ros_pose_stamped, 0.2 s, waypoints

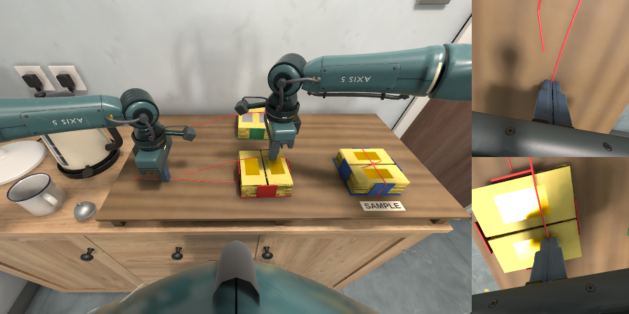R 476 -95 926, 1 0 -100, 100 5 1, 0. L 447 190 872, 0 1 -100, -100 0 0, 0. Base. Head 0 45. Camera 109 0 1284, 71 0 -71, 0 -100 0
right_pose: {position: {x: 0.4755, y: -0.0951, z: 0.9263}, orientation: {x: 0.688, y: 0.726, z: 0.004, w: 0.002}}
right_gripper: {position: 0.0000}
left_pose: {position: {x: 0.4474, y: 0.1899, z: 0.8721}, orientation: {x: -0.708, y: 0.706, z: 0.004, w: 0.004}}
left_gripper: {position: 0.0000}
base: {forward: 0.0000, left: 0.0000, turn_left: 0.000}
head: {pan: 0.001, tilt: 0.785}

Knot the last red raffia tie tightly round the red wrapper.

right_pose: {position: {x: 0.4745, y: -0.0990, z: 0.9303}, orientation: {x: 0.694, y: 0.719, z: 0.033, w: -0.025}}
left_pose: {position: {x: 0.4444, y: 0.1868, z: 0.8791}, orientation: {x: -0.709, y: 0.706, z: 0.005, w: 0.005}}
left_gripper: {position: 0.0004}
head: {pan: 0.003, tilt: 0.785}
